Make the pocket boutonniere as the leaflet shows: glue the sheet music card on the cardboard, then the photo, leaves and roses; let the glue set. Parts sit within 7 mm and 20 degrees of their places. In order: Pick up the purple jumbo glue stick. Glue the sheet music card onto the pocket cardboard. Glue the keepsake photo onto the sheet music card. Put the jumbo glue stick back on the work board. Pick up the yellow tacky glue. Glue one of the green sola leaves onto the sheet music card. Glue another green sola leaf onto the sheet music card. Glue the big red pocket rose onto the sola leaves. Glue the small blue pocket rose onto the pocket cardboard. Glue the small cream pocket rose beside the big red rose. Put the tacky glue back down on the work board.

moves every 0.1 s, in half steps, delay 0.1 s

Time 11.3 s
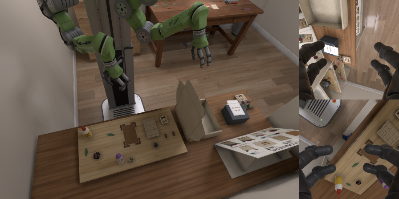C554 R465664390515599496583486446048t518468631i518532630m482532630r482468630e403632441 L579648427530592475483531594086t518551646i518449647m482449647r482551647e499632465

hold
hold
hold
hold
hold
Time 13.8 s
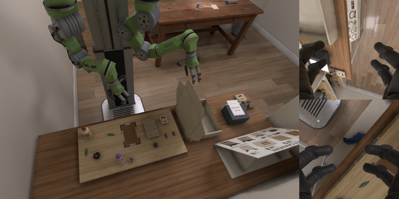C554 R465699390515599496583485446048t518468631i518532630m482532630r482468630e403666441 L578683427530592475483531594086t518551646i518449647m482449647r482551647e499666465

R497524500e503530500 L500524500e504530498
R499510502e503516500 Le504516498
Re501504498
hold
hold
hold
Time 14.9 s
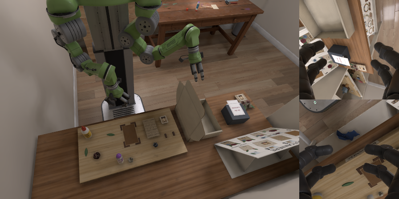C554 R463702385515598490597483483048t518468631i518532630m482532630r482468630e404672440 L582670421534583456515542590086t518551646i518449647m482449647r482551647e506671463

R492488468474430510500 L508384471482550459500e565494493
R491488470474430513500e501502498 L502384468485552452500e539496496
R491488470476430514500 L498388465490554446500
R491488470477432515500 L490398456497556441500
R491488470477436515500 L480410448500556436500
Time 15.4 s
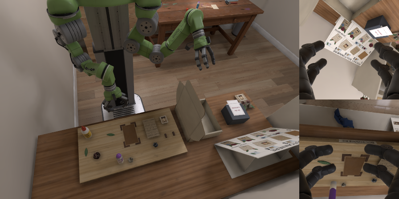C554 R462699376516597479589496546048t518468631i518532630m482532630r482468630e405672440 L584640411536562430569533565086t518551646i518449647m482449647r482551647e520667461

R491488470476436517500 L468420435501556432500
R492486468476434520500 L455428425503554433500
R490484468475432521500 L442434416507552431500
R490484468475432521500 L432442416508548429500
R487484471475432524500 L422454421511548426500e489490437
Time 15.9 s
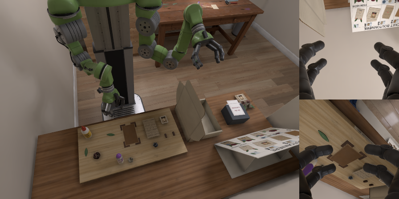C554 R460695367515594468546521586048t518468631i518532630m482532630r482468630e405669440 L574621392531545416595479523086t518551646i518449647m482449647r482551647e543669451

R488482470476434527500 L420468427515548422500
R490482471476434527500 L421490433519548420500
R490482471474434528500 L421512438523548418500
R490482471476434529500 L416532445526548418500
R490480471475436531500 L410546452527550419500
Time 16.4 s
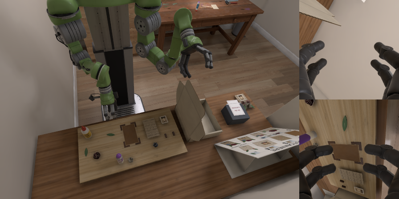C554 R458691359515590458483544588048t518468631i518532630m482532630r482468630e405667440 L553618373523541412558422479086t518551646i518449647m482449647r482551647e533668437

R489478473475438531500 L410558465529550420500
R490478474475438534500 L415568475530550422500
R490478474475438537500 L432572486530550422500
R490478474475440537500 L451574494530550422500
R490478474474440538500 L470584496532552423500
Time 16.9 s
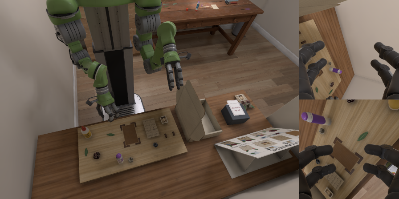C554 R455686351515584449428545553048t518468631i518532630m482532630r482468630e405665440 L533635366517551416479418447086t518551646i518449647m482449647r482551647e513674442

R490476474476440539500 L478592495535552425500
R490476474476442542500 L486604491538554428500
R490476474476444542500 L495610491541554430500
R490476474475444544500 L505618491543552434500
R490476477475446544500 L513614493542550442500
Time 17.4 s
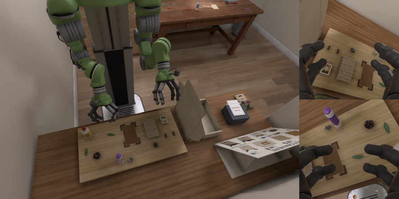C554 R453680344515578439402518499048t518468631i518532630m482532630r482468630e406665439 L529661364518567428416473454086t518551646i518449647m482449647r482551647e505679454

R494484485483462530500 L511578496529534461500
R497494495 L506532499513514484500
R497498500497496503500 L500504503
L500498503500500500500
hold
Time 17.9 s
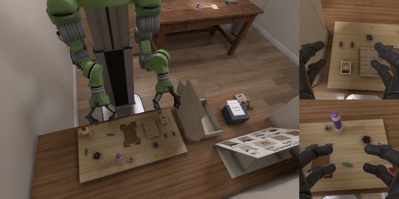C554 R452677340516574435403499476048t518468631i518532630m482532630r482468630e406666439 L531675363520575437405500470086t518551646i518449647m482449647r482551647e504680457

L499498502
hold
hold
R500498503
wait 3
R513520487484504497500
R527542473470508496500
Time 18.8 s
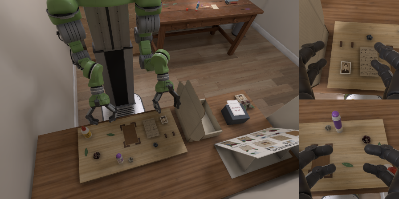C554 R452677340516574434403499476048t518468631i518532630m482532630r482468630e406666440 L531675363520575436405500470086t518551646i518449647m482449647r482551647e504680457

R535552467463510495500
R535550467459508493500
R535552467459506493500
R535552467459506493500
R536552465458506492500
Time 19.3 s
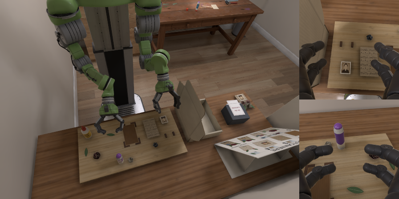C554 R460690331512548413401498485048t518468631i518532630m482532630r482468630e404677441 L531675363520575436405500470086t518551646i518449647m482449647r482551647e504680457

R536552465458506492500
R535554467459504493500
R534550468462502493500
R524532480475500495500
Re507522495 Le500498500
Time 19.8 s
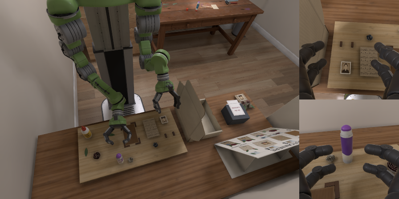C554 R469702321510516402401500490048t518468631i518532630m482532630r482468630e407688437 L531675363520575436405500470086t518551646i518449647m482449647r482551647e504680457

hold
R499498504498500499500
hold
hold
R502510478497500500500
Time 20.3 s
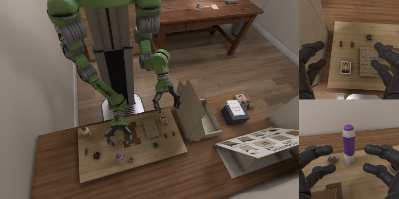C554 R470702321510514401401500490048t518468631i518532630m482532630r482468630e408691436 L531675363520574436405500470086t518551646i518449647m482449647r482551647e504680458

R504520457493500499500
R504524447491500498500
R503520451493500499500
R503512458
R502506466
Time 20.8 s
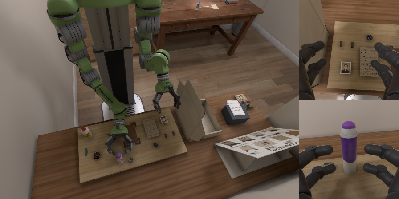C554 R471707310510508401401500490048t518468631i518532630m482532630r482468630e413693430 L531675363520575436405500470086t518551646i518449647m482449647r482551647e504680458

R501502470
R500500474
R500500484
R499500494
hold
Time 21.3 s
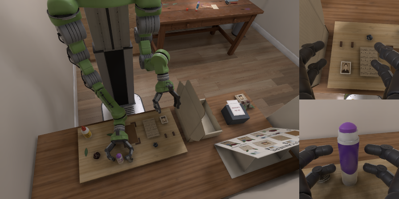C554 R472708303510508401401500490048t518468631i518532630m482532630r482468630e417693425 L531675363520575436405500470086t518551646i518449647m482449647r482551647e504680458

hold
Rt500502500i500498500m500498500r500502500
Rt500508500i500492500m500492500r500508500
Rt500511500i500488500m500488500r500512500
Rt500511499i500488500m500488500r500512500
Rt500509499i500490500m500490500r500510500
Rt500501500i500499500m500500501r500501500
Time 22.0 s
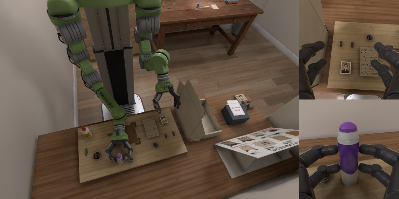C554 R472708303510509401401500490028t518478631i518522630m482522630r482478630e417693425 L531675363520575436405500470086t518551646i518449647m482449647r482551647e504680458

Rt500498499i500494497m500494497r500506497
Rt500502496i500488493m500488493r500511493
R499498502498500499500t500506495i500484491m500484491r500516491
Ri500487493
R500494503i500488495m500487494r500515493
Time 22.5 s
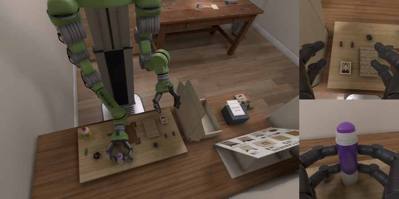C554 R472708303510508401401500490025t518478629i518518629m482519630r482479630e417693425 L531675363520575436405500470086t518551646i518449647m482449647r482551647e504680458

R502468504501498493500t500506498
R504444508504500480500
R507450516508502452500
R514474524515502425500
R519490528518504409500
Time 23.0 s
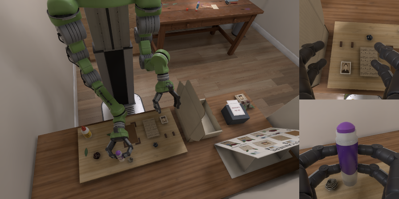C554 R473700305511509401402517490024t518478629i518518629m482519629r482479630e416692426 L531675363520575436405500470086t518551646i518449647m482449647r482551647e504680458

R520494529519506404500
R520498529521508404500
R519498528521508404500
R519500531523508405500
R517498529523510405500
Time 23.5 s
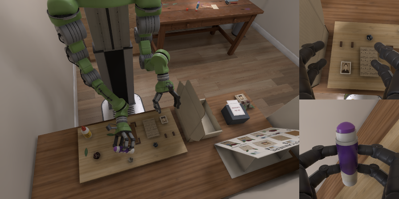C554 R478699312516515402448585504024t518478629i518518629m482519629r482479630e415693429 L531675363520575436405500470086t518551646i518449647m482449647r482551647e504680458

R520500529526510405500
R519498528526512405500
R519498528527512406500
R520498529529514407500
R520498529529514407500
